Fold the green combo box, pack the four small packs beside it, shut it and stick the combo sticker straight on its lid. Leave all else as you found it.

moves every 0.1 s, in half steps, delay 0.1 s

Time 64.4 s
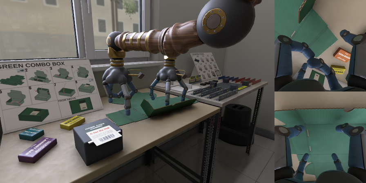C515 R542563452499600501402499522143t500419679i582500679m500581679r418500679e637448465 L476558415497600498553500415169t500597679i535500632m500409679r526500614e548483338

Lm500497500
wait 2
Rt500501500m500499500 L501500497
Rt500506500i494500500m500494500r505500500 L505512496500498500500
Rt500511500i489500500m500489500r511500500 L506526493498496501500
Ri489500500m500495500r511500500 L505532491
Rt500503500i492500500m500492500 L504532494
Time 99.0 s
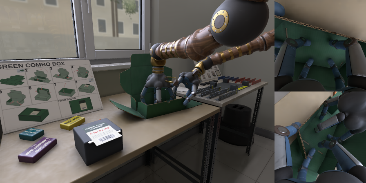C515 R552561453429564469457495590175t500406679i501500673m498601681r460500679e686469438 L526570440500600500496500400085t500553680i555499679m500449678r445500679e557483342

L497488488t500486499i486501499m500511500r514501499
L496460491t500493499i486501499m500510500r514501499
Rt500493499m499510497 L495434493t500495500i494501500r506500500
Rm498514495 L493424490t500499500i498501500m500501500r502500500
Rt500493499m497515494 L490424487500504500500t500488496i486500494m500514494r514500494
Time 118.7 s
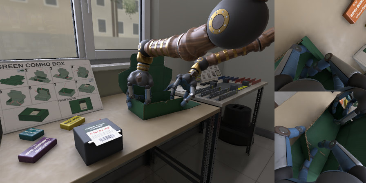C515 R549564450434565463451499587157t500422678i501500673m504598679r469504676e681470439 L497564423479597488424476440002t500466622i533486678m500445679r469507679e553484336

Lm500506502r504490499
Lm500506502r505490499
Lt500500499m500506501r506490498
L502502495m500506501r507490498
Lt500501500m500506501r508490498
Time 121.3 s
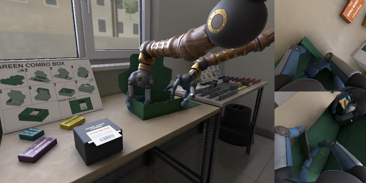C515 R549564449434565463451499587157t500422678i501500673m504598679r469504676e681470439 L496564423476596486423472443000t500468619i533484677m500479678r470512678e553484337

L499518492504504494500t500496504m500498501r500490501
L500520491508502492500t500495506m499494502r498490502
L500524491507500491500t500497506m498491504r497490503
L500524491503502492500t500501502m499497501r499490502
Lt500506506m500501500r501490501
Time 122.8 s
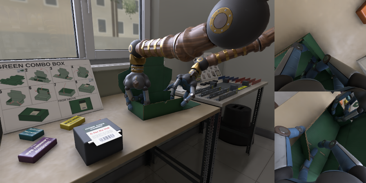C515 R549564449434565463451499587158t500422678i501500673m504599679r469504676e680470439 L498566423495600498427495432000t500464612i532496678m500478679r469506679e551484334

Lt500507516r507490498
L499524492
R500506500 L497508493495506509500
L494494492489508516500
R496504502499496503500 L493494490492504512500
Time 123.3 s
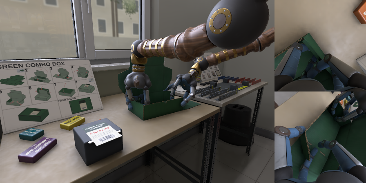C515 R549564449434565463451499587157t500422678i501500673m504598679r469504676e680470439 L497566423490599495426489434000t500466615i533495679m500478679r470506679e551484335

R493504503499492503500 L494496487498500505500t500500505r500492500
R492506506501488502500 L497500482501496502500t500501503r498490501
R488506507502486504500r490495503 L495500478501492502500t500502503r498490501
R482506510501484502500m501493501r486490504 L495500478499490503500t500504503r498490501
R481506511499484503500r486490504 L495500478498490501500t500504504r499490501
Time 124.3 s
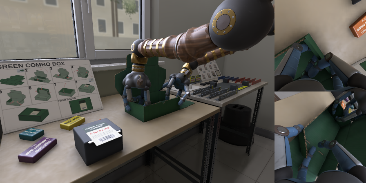C515 R542564452441565453436499577157t500415678i501500673m505592679r468495677e667468446 L495565417489599490438485423000t500469617i534494679m500478679r469502680e553485332

Rr488508503 Lt500495504r504495498
Rm501494500r486510504 Lt500495502r506494497
Rr485510504 L498500496501502502500r507491496
Rm501492500r485510504 L498494496508488494500t500501500r508490496
Rm500491501r485510504 L501486497516472487500t500502501r508490496
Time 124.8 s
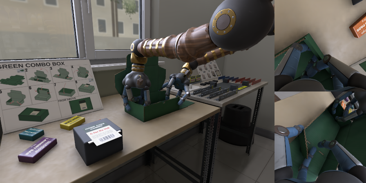C515 R543564451441565452437499577156t500417678i501500673m506592679r468498677e667468446 L495565417490599491439487422000t500463620i534494679m500478679r470502679e552485332

Rt500506500r485510504 L500480496516466487500
L498474496510466489500
L502466499506466493500t500502502r499503501
L503462503504466498500t500501500r497508503
L506458499500466500500t500501499r494510503
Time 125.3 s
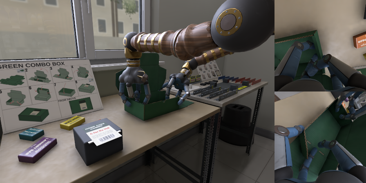C515 R542564452441565452436499577156t500418678i501500673m506593679r468503677e667468446 L496558417500600500468500405000t500466622i533504679m500478679r472498678e552486329

L505460496499468498500t500500499r498503501
L502474495500480500500r501497499
Lt500500501
Lt500500501r501497499
R499498498500500500500 L499500498500500500500
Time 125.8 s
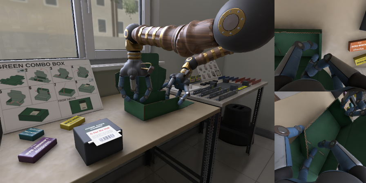C515 R542564452441565452436499577156t500418678i501500673m506593679r468503677e667467446 L497551417499600500487500401000t500466621i532505678m500478679r470501679e553486329

hold
Rr493495501
Rr490491501 L501498497t500500499
Rm502490501r489490502
Rt500496500m500504500r487490503
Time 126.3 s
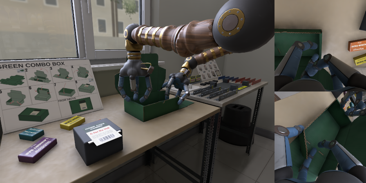C515 R542563452442566453436499577155t500417678i501500673m504592679r465501677e667467447 L496551417499600500487500401000t500466621i532505678m500478679r470500679e553486329

Rt500485499m501503501r486491504
Rt500481496r486493503 Lt500500501
R503504497t500484497m501502501r485498503
Rt500493500m501503501r485504504
Rt500499502m501505500r485508504
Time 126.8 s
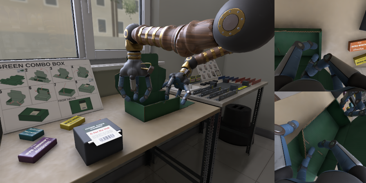C515 R542563452441566453436499577180t500397675i501500673m505597680r463495678e667467447 L497551417499600500487500401000t500466622i532505678m500478679r470500679e553486329

Rt500498502m501507499r485510504
Lt500500499
hold
hold
hold
Rm499497500r498501500 L513480514500502500500t500520534i491495501m500499500r507500500
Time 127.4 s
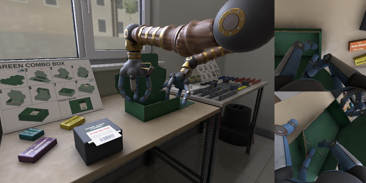C515 R542563452442566453437500578191t500394677i501500673m505604679r462499679e667467447 L497551417499600500487500401000t500466621i532505678m500478679r470500679e553486329

Rm499496500r496501499 L528462529499504498500t500558556i497495501m500493500r501500500
Rm498497500r494502499 L540472537500504500500t500557546i504496500m500488500r494500500
Rm499500500r491504501 L550496540500502500500t500551523i512498500m500484500r487500500
Rm500502500r487506503 L547520534t500531506i516499500m500482500r483500500
Rm501502500r486508504 L528520519t500522502i515500500m500484500r485500500
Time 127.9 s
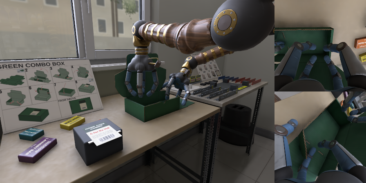C515 R542563452442566453437500577188t500394677i501500673m504601679r465499676e667467447 L506547426500600500484500401049t500533678i536500679m500465679r464500679e553485332

Rr486508504 Lt500511500
Rr486508504 L499500498
R499498498500500500500m501500500r486505503 L499500498500500500500
Rm502499500r486503503 Li501500500
Rm503499500r487498503
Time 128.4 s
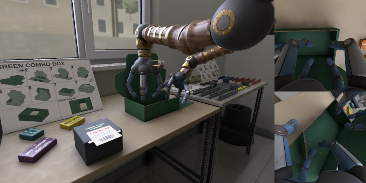C515 R542563452442566453437500578189t500394677i501500673m504603679r460505678e667467447 L508549427500600500484500401078t500548679i548500679m500452679r452500679e554485333

Rr489493503
Rm503499501r490490503
Rr491490503
Rm498501500r501500500
Rm496501499r503503499
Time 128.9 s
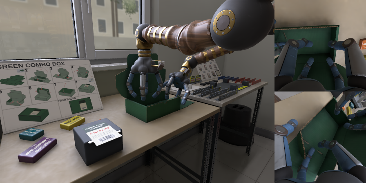C515 R542562452442566453437500578188t500394677i501500673m507602680r459497680e667467447 L508549427500600500484500401078t500548679i548500679m500451679r452500679e554485333

R502506495m495502498r503506498 L507508501
R500508496501498502500m499501499r501506498 L513520505
Rm501500500r497505500 L514546507502500499500
R499504498501500502500m502500501r491503503 L508542503
Rr487500504 L502518499
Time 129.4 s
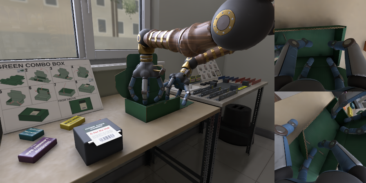C515 R542563452442566453436499577190t500394677i501500673m503603679r466503676e667467447 L511556429500600500485500401078t500548679i548500679m500451679r452500679e554485334

Rm501499500r486498504
R499498498500500500500r486495504
Rr485494504
Rr485493503
Rm501501501r486494503
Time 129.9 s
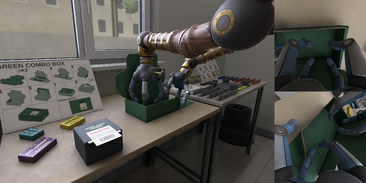C515 R542563452442567453437499577189t500394677i501500673m504602679r461500679e667467447 L511557429500600500485500401078t500548679i548500679m500451679r452500679e554485333

hold
Rm502501501r487497503
R505506496m502500500r488500503 L502510499
R506510498m502499499r488502502 L503526501
R518504505498500501500m502500499r489503502 L503544501
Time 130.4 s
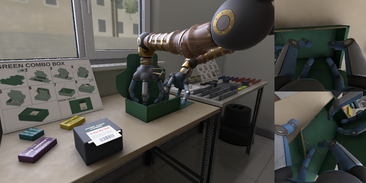C515 R542563452442566453437499577190t500394677i501500673m505604680r461499679e667467447 L511559429500600500484500401078t500548679i548500679m500451679r452500679e554485333

R532492519m500501498r488504502 L502560499500500500500
R547484534m499500499 L502560499
R558478544503498503500m498499500r493502501e540486511 L499548498
R551474548511490506500t500501500r503499499 L499528498
R493502494500500500500t500503501m497501501r508498499 L499498498m499498501r498498501
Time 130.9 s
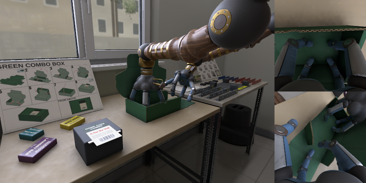C515 R553559460441566454436496576189t500394677i501500673m505603678r451503681e675465447 L511570430500600500485500401076t500548678i549502678m501453678r452502678e553484335

Rt500504501m497501500r508498498 Li500498501m499497501r498497501
Rt500503501m497501500
R502494499t500502501m498501500r503499499 Lm500499500
hold
R504496498m499500500 L503502497m499500500
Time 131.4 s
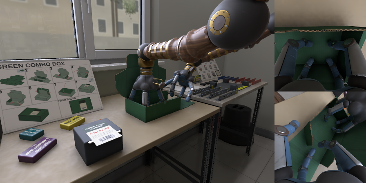C515 R551560458441566453436498577187t500398678i501500673m501605679r460500679e674466447 L511570430500600500484500401078t500549679i549500679m500451679r451499679e553485335

R516484521511492504500m499500500 L502512495
R533466551523482512500 L503526492r500501500
R529460557532476519500e528478520 L502530490i500500501r500500501
R509466546537472521500e517482519 L502530490t500499500i498500500m500502500r502500500
R493472540540470522500e508488514 Lt500495499i493500499m500507499r507500499
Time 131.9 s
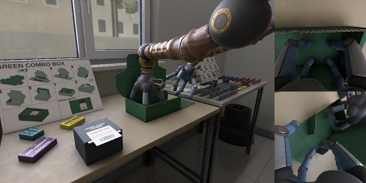C515 R556553468440568458428477565187t500399679i501500673m500605679r460500679e680463449 L511570430500600500484500401078t500549678i548500678m500451678r451500678e553484336

R491472539538472523500e508492509 Lt500491498i487500497m500513497r513500497
R493480525526482515500 Lt500488497i483500495m500518495r518500495
R498490510 Li489500497m500513497r513501497
Lt500494500i498500500m500503500r503500500
R499498498500500500500 Lt500497500i506500502m500495502r495500502
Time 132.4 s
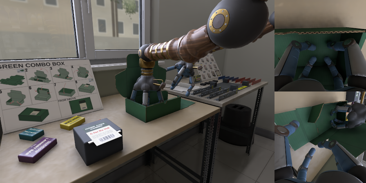C515 R555549475438570464423454544187t500399679i501500673m500605679r460500679e682460452 L511571429499600497485496401058t500544676i533500674m500467674r467500674e553484337

Lt500499501i508500503m500492503r492500502
Lt500501502i509500503m500490504r491500503
Rt500512505i503501502m500493503r501500502
Rt500547511i508502506m500477509r503501506
Rt500579506i522504514m499447512r506503508 Lt500500501
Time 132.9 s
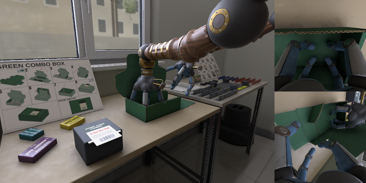C515 R555549475438569464423454544175t500407682i503500674m500601681r460500680e682461452 L511571429499600497485497401062t500545677i538500675m500464675r462500676e553484337

Rt500597486i525504513m499444508r507503507
Rt500583469i516503508m499456503r507502504
Ri509502503r506501501
Rt500512492i506501502m500491499r504501500
Rt500498502i502500499m500490497r503500498
